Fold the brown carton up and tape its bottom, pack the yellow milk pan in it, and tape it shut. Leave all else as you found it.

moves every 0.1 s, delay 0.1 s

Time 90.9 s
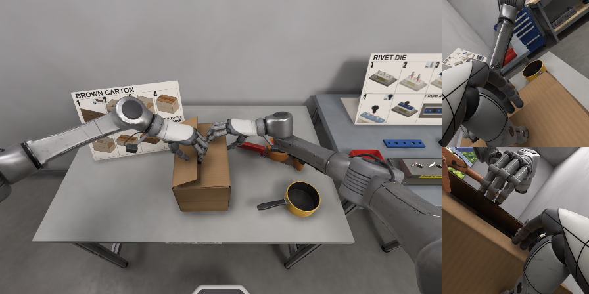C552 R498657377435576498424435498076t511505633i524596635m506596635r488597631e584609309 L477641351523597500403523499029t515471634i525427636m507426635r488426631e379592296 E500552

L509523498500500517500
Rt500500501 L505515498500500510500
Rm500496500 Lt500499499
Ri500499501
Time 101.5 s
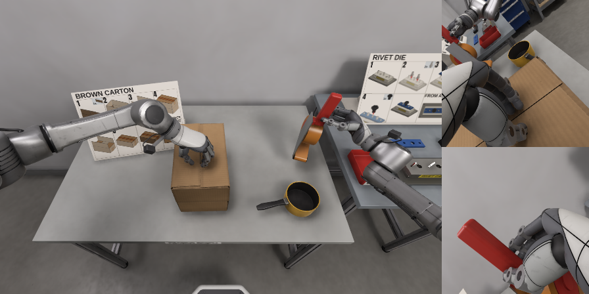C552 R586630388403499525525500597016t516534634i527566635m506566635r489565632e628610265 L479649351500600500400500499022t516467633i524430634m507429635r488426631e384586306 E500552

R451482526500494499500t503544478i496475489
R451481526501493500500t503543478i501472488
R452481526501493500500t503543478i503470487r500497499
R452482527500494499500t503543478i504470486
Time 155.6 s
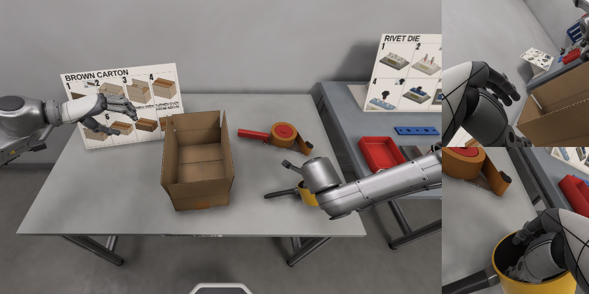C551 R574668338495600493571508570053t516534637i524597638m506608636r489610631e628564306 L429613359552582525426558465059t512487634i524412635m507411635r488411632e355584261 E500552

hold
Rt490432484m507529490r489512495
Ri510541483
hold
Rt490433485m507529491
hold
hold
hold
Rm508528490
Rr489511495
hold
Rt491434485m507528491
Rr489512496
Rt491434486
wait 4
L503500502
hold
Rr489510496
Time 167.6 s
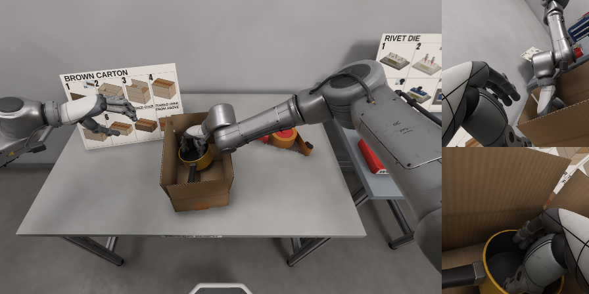C551 R474665370495598482423508563067t513516637i524602637m508597636r490598633e566567334 L429613358552582525426557464059t512487634i524412635m507411635r488411632e354584260 E500552

Rt499519495i500483500m499496499
Rt501534490i499473498m499492499r499503500
Rt504539484i499467493m499478497r499498500
R501499498t503532484i499470491m499474496r499492500
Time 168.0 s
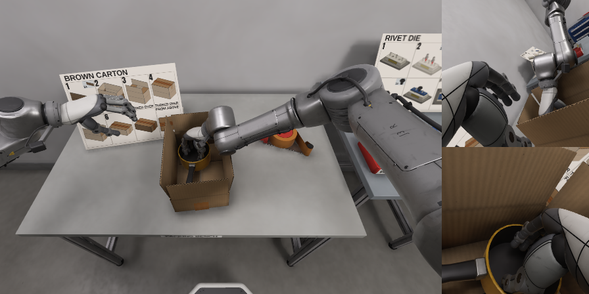C552 R474667370495598481423508563038t516534633i524584637m507592635r489597631e565568333 L429614358552582525427557464059t512487634i524412635m507411635r488411632e355584259 E500552

Rt500518491i499479493m500478496r500490500
Rt498507498i499487496m500487498r500489500
Rt494472511i501508504m500508504r500499500
Rt495476510i501506503m500508505r500499500
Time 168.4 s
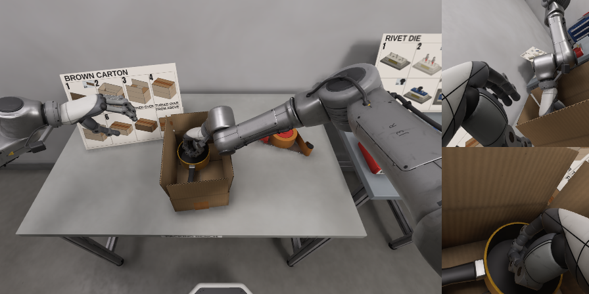C552 R474667370496598481423509563000t520557624i523564632m506563631r489586631e565568333 L429613358552582525427557464059t512487634i524412635m507411635r488411632e354584259 E500552

Rt495475508i501508502m500508503r500489500
R502499498t498490502i501504501
Rm500501500 L502498499
hold
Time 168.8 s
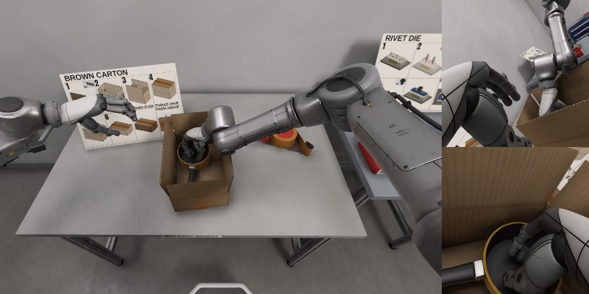C552 R474667370496598481423509563025t515530634i525572635m506572635r489576632e565568333 L429613358552582525427557464059t512487634i524412635m507411635r488411632e355584259 E500552

hold
hold
R499486499501500500500
R498470499502500499500
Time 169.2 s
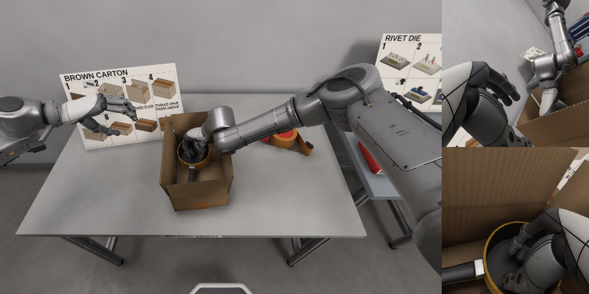C552 R474667370496598481423509563028t515529634i525573636m506573635r489573631e565568333 L429613358552582525427557464059t512487634i524412635m507411635r488411632e355584259 E500552

R499455498503500498500
R501447497505500497500
R502443496505499497500e507457504
R501442497505499497500e503452503 Le501501503
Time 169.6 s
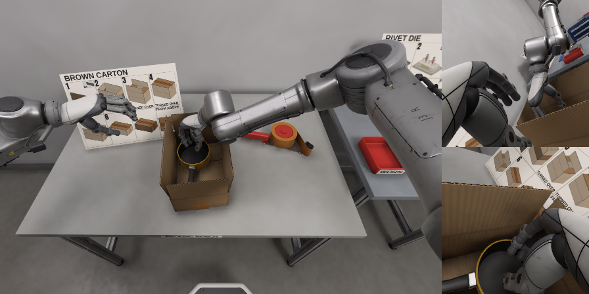C552 R474648370499599487423507564028t515529634i525573636m506573635r489573631e569558334 L429613358552582525427557464059t512487634i524412635m507411635r488411632e355584259 E500552

R501442497505499497500e500451501
R503445496506499498500t500498500i500502500m500502500r500502500e505455498
R511455495507499501500e517473496
R520467494507499504500
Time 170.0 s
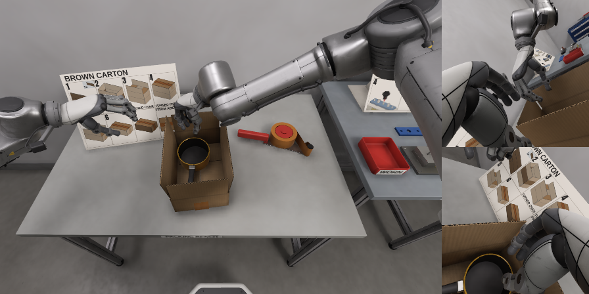C552 R475625369502600496422504563030t515528634i525574636m506574635r489574631e572538335 L429613358552582525427557464059t512487634i524412635m507411635r488411632e355583259 E500552

R529479493508498509500t499496500i500504500m500504500r500504500
R535490491509497512500t500498500i500501500m500501500r500501500
R538494491510497514500t499496500i500504500m500504500r500504500 L502499499
R538495492510497514500t500499500i500501500m500501500r500501500
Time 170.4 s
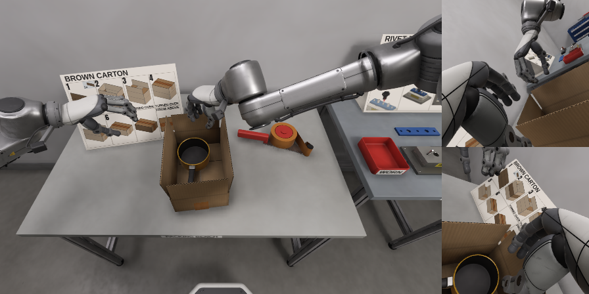C552 R486617367488599509422485560035t514525634i525576636m506577635r489577632e592542330 L429614358552582525427557464059t512487634i524412635m507411635r488411632e355584259 E500552

R537496491510497514500t499496500i500504500m500504500r500504500
R537495491510497514500t500499500i500501500m500501500r500501500
R537496491510497514500t499496500i500504500m500504500r500504500
R535497492509498514500t499494500i500506500m500506500r500506500
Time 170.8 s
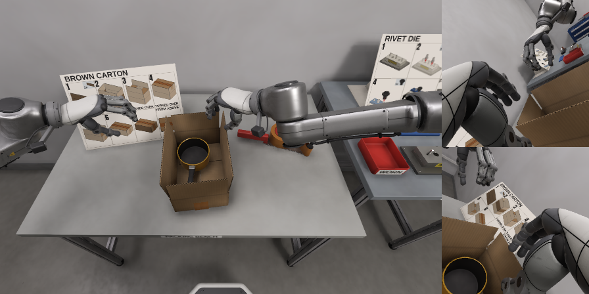C552 R500614365468592523425461553041t514522634i525580636m506580635r489580632e615560316 L429614358552582525427557464059t512487634i524412635m507411635r488411632e354584259 E500552

R523499495506499509500t499491500i500509500m500509500r500509500
R510501498m500506500r500506500
hold
hold
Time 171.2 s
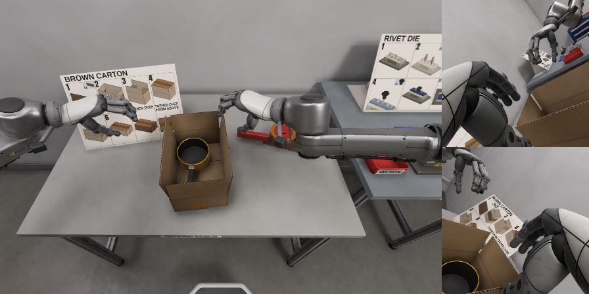C552 R507614364459587529428450549058t513514634i525588636m506588635r488589632e626572304 L429614359551582525426557464059t512487634i524412635m507411635r488411632e354584260 E500552

hold
hold
hold
L501498498
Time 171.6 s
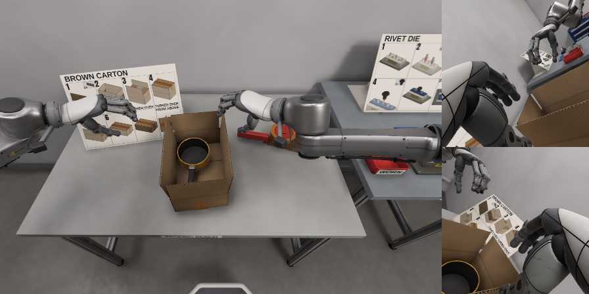C552 R507614364459587528428450549059t512513634i525589636m506588635r488589632e626572304 L429614359552582525427557464059t512487634i524412635m507411635r488411632e354584259 E500552

hold
hold
hold
R508504480501497503500t501505500i500497500m500497500r500496500 L516500502501493499500t499504499i500496500m500496500r500496500
R514508462503494505500t501508500i500494500m500493500r500493500 L532501506502485498500t500502499i500498500m500498500r500498500
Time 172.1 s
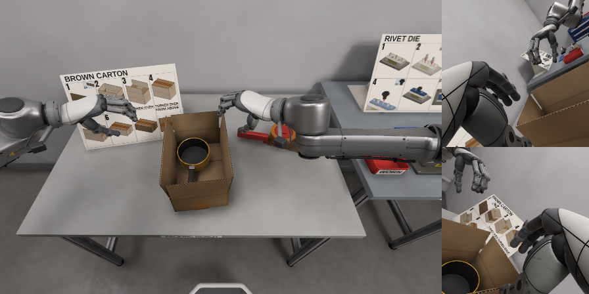C552 R507614363458586528428450548059t512513634i525589636m506588635r488589632e626572303 L429614359551582526427557463059t512487634i524412635m507411635r488411632e354584259 E500552

R519511453504493506500t502511500i500491500m500490500r500490500 L540501507503481497500t499505500i500495500m500495501r500495500
R518511453504492507500t502511500i500489500m500489500r500490500 L539500507503481497500t500501500i500499500m500499500r500499500
R515513454503493507500t502510500i500489500m500489500r500489500 L536501509501481498500t499504500i500496500m500496500r500496500
R511513457503495506500t501509500i500489499m500489500r500489500 L535500511500482499500t500501500i500498500m500499500r500499500
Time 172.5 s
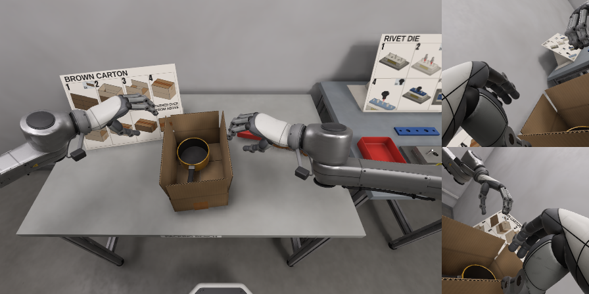C551 R513618345448581528429441538035t514526634i525578636m506577635r489577632e635583287 L444615363546579540441561447068t512491634i524408635m507407635r488406632e355587261 E500552

R505514461502500504500t501508500m500495500r500494500 L530499511498484500500t499505500i500495500m500496500r500496500
R498514464501505502500t500503500i500494500m500495500r500495500e500530465 L524500512495485501500t499507500i500493500m500493500r500493500e507447554
R491514466500510500500t500503500i500496500m500497500e493533472 L518501513491485504500t498509500i500490500m500490500r500490500e515453551
R485514469499514499500t500502500i499499500m500498500 L515503514488486506500t498510500i500490500m500489500r500489500e520460548
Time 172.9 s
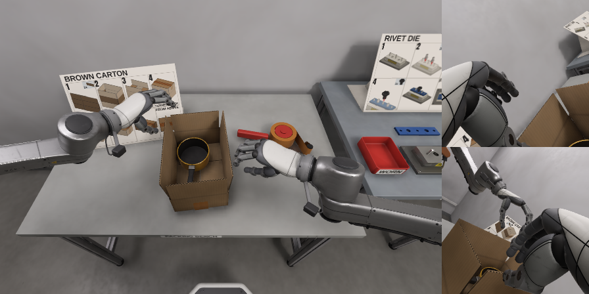C552 R514623329445578532433437538018t516533634i525568635m506568635r489568632e638595269 L456615369536582545455558432080t511497634i524401636m507401635r488400632e356569279 E500552

R482513470498516499500t501513496i499494498m500496498 L514503514487486507500t498511499i500491500m500489500r500490500e524466545
R481513470498516499500t500501500i500499500m500499500 L514503515487486507500t499509499i500492499m500491500r500491499e529470544
R481514471499516498500t500505499i500497500m500498500e465546472 L514503515486487507500
R481514472499517498500t499494502i500502501m500501501e459546470 L515502515486487507500
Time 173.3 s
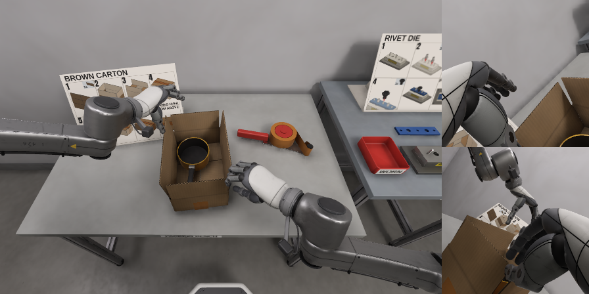C552 R508630317455579541442439555009t517539633i525564635m506565635r489567632e629613257 L461618375521592534466540415104t509510633i524388635m507388635r488387631e365555297 E500552

R481513478498517498500e454544472 L515503515487487507500
R480510485498516498500t499496501e450539475 L516502516487487507500
R478509494498516498500e446535483 L515504516487487506500
R477507502498516498500e443530490 L515505515487486506500
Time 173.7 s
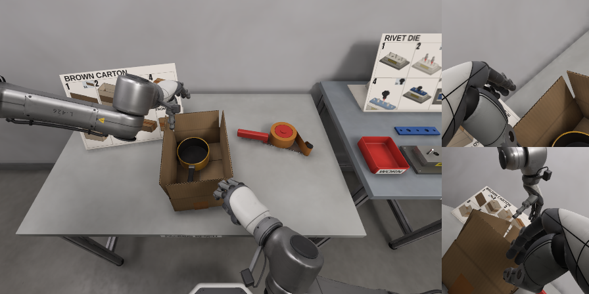C551 R500635310468581548456442569014t516536634i524565635m506565635r489567632e610631244 L467619382508598518480519404104t509511633i524387635m507387635r488386631e379545312 E500552

R476506506498516499500e441525493 L515512510487486505500
R477506507497517499500e440521493 L514520505487486504500
R477505507497517499500e440517494 L512529500487486502500
R478504507498516498500 L511534497488487501500
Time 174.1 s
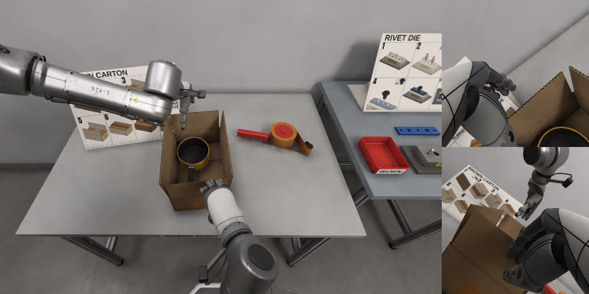C552 R491638312482584551473446580014t516535634i524565635m506565635r489567632e586642239 L472627385501600499500499400104t509511633i524387635m507387635r488386631e394542322 E500552

R485503504499510499500 L507525496492491500500
hold
hold
R501499498500500500500
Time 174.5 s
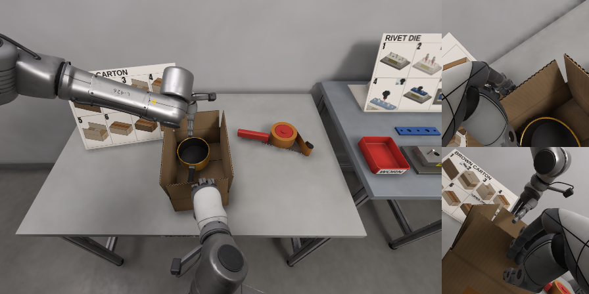C552 R486639314489585552483447583014t516535634i524565635m506565635r489567632e571645237 L474635384502599489510489401104t509511633i524387635m507387635r488386631e402547326 E500552

R501499499
hold
hold
L500500500
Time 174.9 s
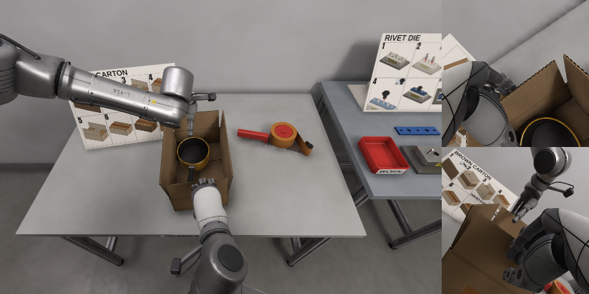C552 R486639314489585552483447583014t516535634i524565635m506565635r489567632e570645237 L474635384501599490510490401104t509511633i524387635m507387635r488386631e402547326 E500552

R500499500 L500500500
hold
L500499500
hold
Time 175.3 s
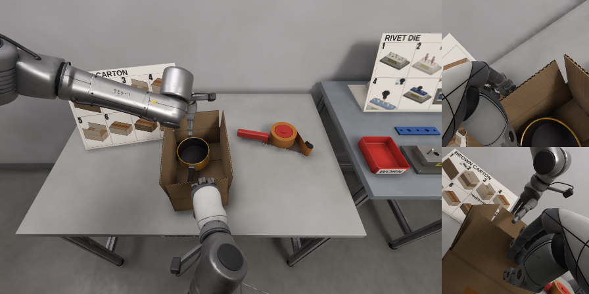C552 R486639315489585552483447583014t516535634i524565635m506565635r489567632e570645238 L474635384501599490510490401104t509511633i524387635m507387635r488386631e402547326 E500552

hold
R500500504 L501499493
R499500510 L502498487
R499499515 L502497484497500500500
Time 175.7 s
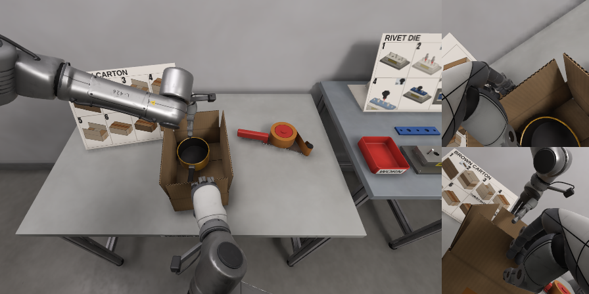C552 R486639315489585552483447583014t516535634i524565635m506565635r489567632e570645238 L474635384501599490510490401104t509511633i524387635m507387635r488386631e401547326 E500552

R499498517 L502496483494500500500t500501499i500499499m500499499r500499499e500491501
R499500518 L503498482494500500500i500499499e501491501
R499503517m500504501 L503500482495500500500m500499499
R499506517 L502503481496500500500t500503499i500499500m500499499r500498499
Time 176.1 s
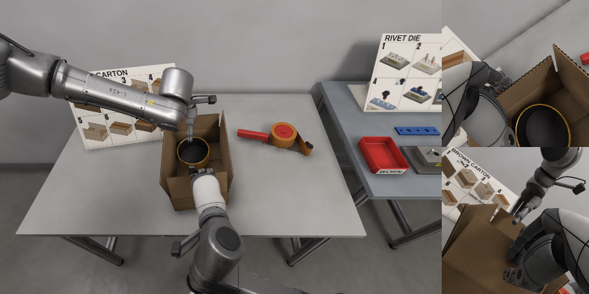C552 R485639323489585552483447583012t516535634i524565635m506562634r489567632e568645243 L475635376502599483510483402104t509511632i525383633m507383634r488385630e401544326 E500552

R499509515m500506502e503498514 L502506481496500500500t500503499i501500500m500500499r500498499
R500511513m501506502 L502509480t499505497i500499498m500499497r500495498
R500514512i501502501m501505502 L502511481t500501499i500503500m500503499r500498499
R500515509 L502513482500500500500t500503498i500501499m499500498r500497498
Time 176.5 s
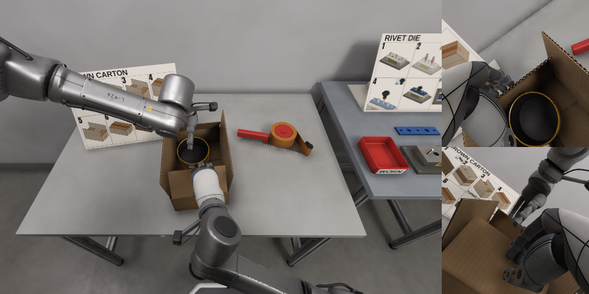C552 R484643329489585552483447583013t516535634i524564635m507566635r489567632e569645248 L475637369502598480510480403104t508516630i525378630m507378631r488381628e400545326 E500552

R500515506i501502501 L502514482501500500500i500502499
R501513503m500502501 L502515482503500500500t499506497i500498497m499498497r500495497
R501511501i500500499 L502515483503500500500t500503498i500501499m499501499r500498499
R501510501m499498499 L501515485504500500500t499506498i500499498m499499497r500495497
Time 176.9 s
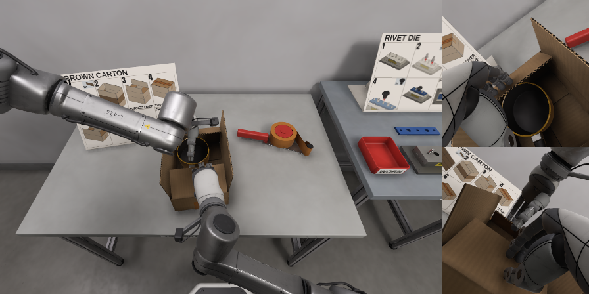C551 R484648332489585552483447583014t516537634i525566636m507569636r489567632e569645248 L476642363502599484510484402104t508519628i525375626m506374627r488377626e399551325 E500552

R500508501m499497499 L500516489504500501500t500503499m500501499r500498498e501515499
R500506501t499495501 L494517498508500501500t499507498i499497497m500498497r500495496e500516498
R501503498500499500500 L488517507511500501500i499497497m500499497r500496497
R509496485501493500500t499494502i500500501 L486518509509500501500t499507496i499493494m500494494r500493495
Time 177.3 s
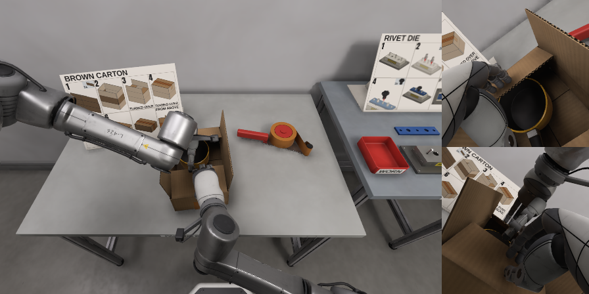C551 R484649332489585552483447583010t517540633i525566635m506566635r489567632e570644248 L475648361501600494510494401104t507526626i525373624m507371624r488373622e398557324 E500552

R518489470503486500500t498492503e548492491 L490518507506500501500t499508492i499490491m500491492r500492493
R525484463504483501500t500498501e561487490 L495520503t499510489i499488488m499488489r500490491
R528483465503482502500t500500499i500501500m500501500r500501500e563482493 L498521501502499500500t499514486i499488487m499488488r501492492
R529487475502482502500t500500499i500503500m500503500r500503500e566475498 L499523500i500491490m499491490r501494493
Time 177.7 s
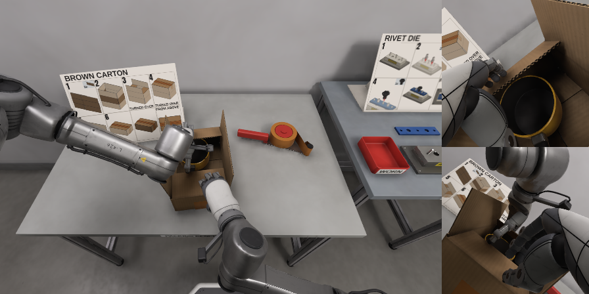C551 R491645321478583552468444576017t516533635i525566636m506566635r489567632e586642245 L472655364499600503510503401104t508520627i524359612m506359612r488361613e397564322 E500552

R532491485502481502500t500501499i500500499m501500500r500500499e569466504 L499523500500500500500r500495494
R535494493502480502500t500498500i500503500m500503500r500503500e570458507 L499517499i501498499m500498499
R537495498502480503500i500501500m500501500r500501500e566454505 Lt500504495i501501503r500501501
R538495501502480503500t499495500i500505500m500505500r500505500e557452501 Li501503506m501500503
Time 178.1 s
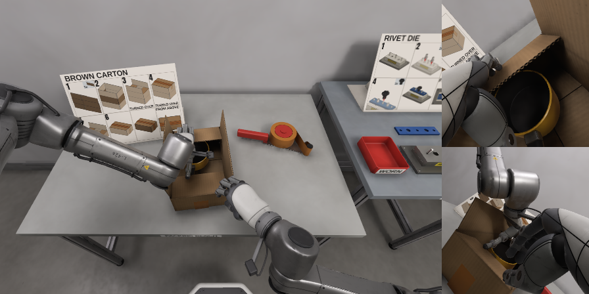C551 R502641315465581547452441565018t516534634i525567635m507568635r489568631e613629246 L471661365499600505510505401104t506537616i524351603m506351603r489352603e398569322 E500552

R537496502502480502500t500499500i500501500m500501500r500501500e547455495 Lt500505494i501505507m501502505r500503503
R536497504502480502500t499496500i500504500m500504500r500504500e536462492 Li501507508m501504506r500504504
R533497508502481502500t500499500i500501500m500501500r500501500 Lt500505494i501508508m501507508r500505505
R524499521501481502500t499495500i500505500m500504500r500504500 Lt500505494i501508508m501508508
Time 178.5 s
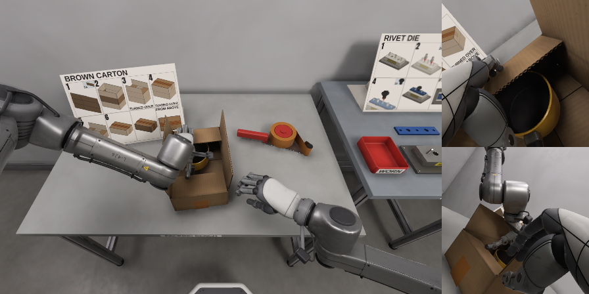C551 R519639316448578536436437544026t515529634i525572635m506572635r489573631e633611245 L471661365499600506510507401104t506538615i524352607m506351607r489354606e397569322 E500552

R514500535500481501500t500499500i500501500m500501500r500501500 L499506498t500505494i501508508m501509508r500504504
R505501551500482501500t499496500i500504500m500504500r500504500 Lt500505494i501508507m501509508
R499502559500483500500t500499500i500501500m500501500r500501500 Lt500505494i501508506m501510507
R496501562500483500500t499496500i500504500m500504500r500504500e477494569 Lt500505494i501508505m501510507r500499499
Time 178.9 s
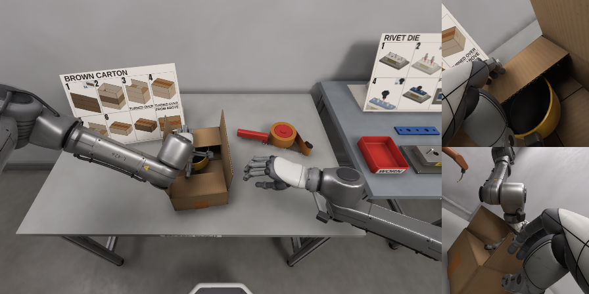C551 R523640332439576522428435525033t515526634i525575635m506575635r488576631e636604258 L471660365499600507511507401104t506539615i525356612m506354610r489359610e397569322 E500552

R496501561500483499500t500499500i500501500m500501500r500501500e470494569 Li501507504m501510506r500498498
R496502561500483499500t499496500i500504500m500504500r500504500 Lm502511506
R496502561500483499500t500499500i500501500m500501500r500501500
R495502562500483499500t499496500i500504500m500504500r500504500 Lm502512506
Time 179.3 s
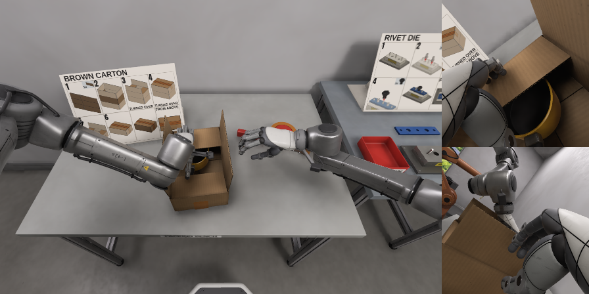C552 R521641357435576505424435506039t514523634i525578635m506578635r488579631e624602285 L471661365499600507511507401104t506540614i525359613m506355611r489357608e397569321 E500552

R495502557500484499500t499494500i500506500m500506500r500506500 Li500504502
R496501536500490499500t499491500i500509500m500509500r500509500 Lm501512507
Rt498489500i500510500m500511500r500511500 Li500503502
R501500499t498489500i500511500m500511500r500511500 Li500502501
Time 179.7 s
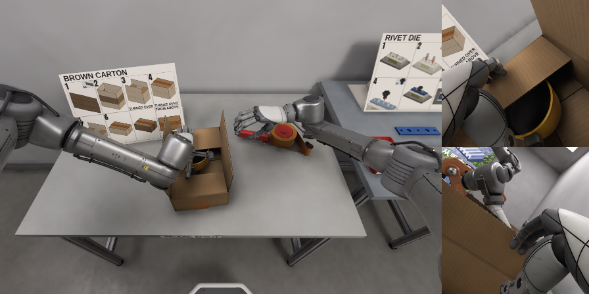C552 R520642375435575493425434492051t513518634i525585636m506584635r488585631e602597308 L471661364499600506511506401104t506540614i525360613m507356611r489357608e398569320 E500552

Rt499491500i500509500m500509500r500509500 Lt500504495i500501501m501512507
Li500499500
R499500500500500499500 Li500498499
R494499499 L499506497
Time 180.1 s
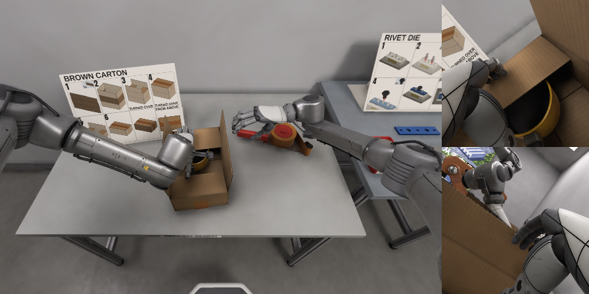C552 R520642376436576493424435492074t511506634i525596636m507596635r488597632e602597309 L471661364499600506510506401104t506540614i525361614m507357612r489357608e397569321 E500552

R484498499 Li500498498m500511506
R477498498
R474498498 Li500498499
R475500497
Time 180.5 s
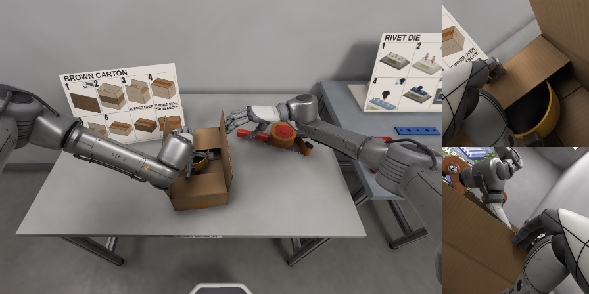C552 R515641376436577493424436492075t511505634i525597636m507597635r488597632e600597310 L471661364499600506510506401104t506540614i525359612m507358612r489357608e397569321 E500552

R474503496 Lm500509505
R475507496i499502500
R476512496
R477516497 Lm500508505
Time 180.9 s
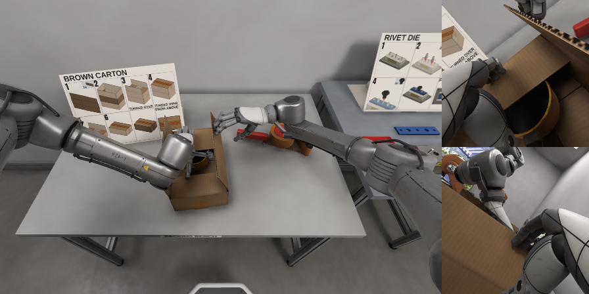C552 R504643375436576493424435492074t511505634i525595636m506597635r488597632e595599312 L471661364499600506510506401104t506540614i525357612m506359613r489357608e397569321 E500552

R479519497i500503500 Lm500507505
R484522497500500499500
R488525497
R492527498i500500499 Lm500506504
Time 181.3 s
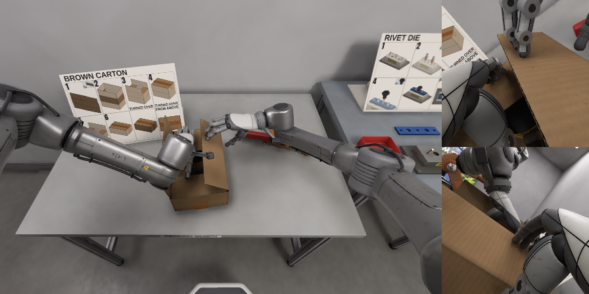C552 R497650374435576493425435492077t511505634i525598636m507599635r488597632e587603312 L471661364499600506510506401104t506540614i525357612m507359613r489357608e398569321 E500552

R496528498i500499500m500496501
R499522499m500494500
R500512499t500501500i500496501m500497500 Lm500505504
R501505499t500506500i500492501r500497500 Lm499505504
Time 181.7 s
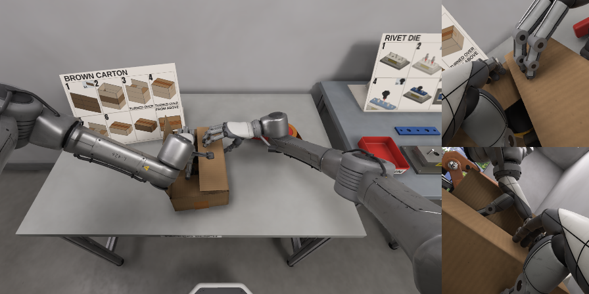C552 R495659374435576493425435492080t511505634i525600635m507602635r488597632e580607312 L472661364499600505510506401104t506540614i525357612m507359613r489357608e398569321 E500552

Rt500506500
Rt500505500 Lt500504496
Rt500504500r500499500 Lm499505503
Rt499504500i499492500 Lm499504503
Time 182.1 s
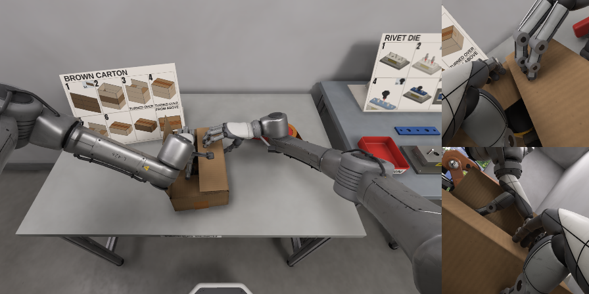C552 R495659374435576493424435492078t511507634i525600635m507602635r488596631e580607312 L472661364499600505510505401104t506540614i525357612m507358613r489357608e398569321 E500552

Rt499504500 L498498498
Rt499504500 L498481498
Rt499504500 L498463498499501499500t500500499i499504503m499504504r500503503e492472502
Rt499504500 L497451497502503499500t500496503i499507507m500504505r500506506e488465500
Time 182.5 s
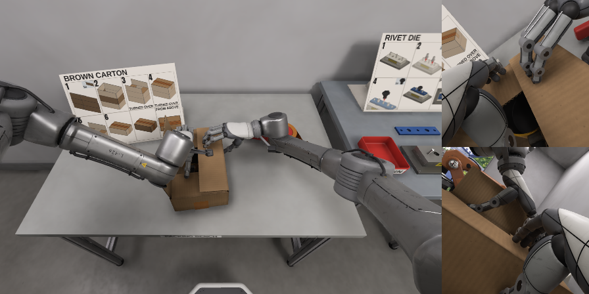C552 R495659374436576493424435492077t511507634i525599635m507602635r488596631e580607311 L471656363499600504510504401104t506540614i525357612m506361615r489357608e397567321 E500552

Rt499504500 L495447497504505500500t501492506i500510509m500506506r500509509e483464496
Rt499504500 L494446496505507501500t501490510i500511510m500509508r500510509e482466493
Rt499504500 L494454496505507501500t501488509i500511509m500510508r500511509e482474491
Rt499504500e497498502 L497474498503504500500t501489506i500511508m500511508r500511508e485498490
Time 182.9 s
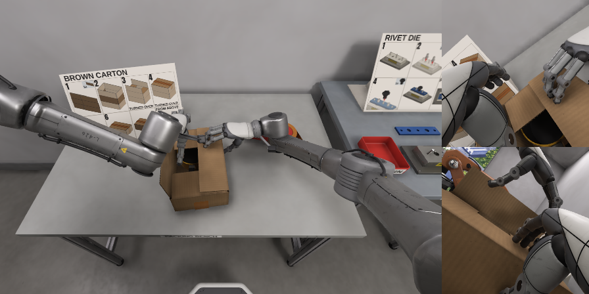C552 R495660374436576493424435492077t511507634i525599635m507601635r488596631e580607311 L469634362500599511502511401104t506530623i525369623m506369623r489368618e390553319 E500552

Rt499504500 Lt501489504i500511507m500511507r500511508e489520491
Rt499503500 L500500500i500511507m500511507r500511507e491528491
Rt499504500 L499500499500501500500i500511506m500511506r500511506e491531489
Rt499504500 L496489496504505499500t500496501i500511504m500511503r500511504e484522484
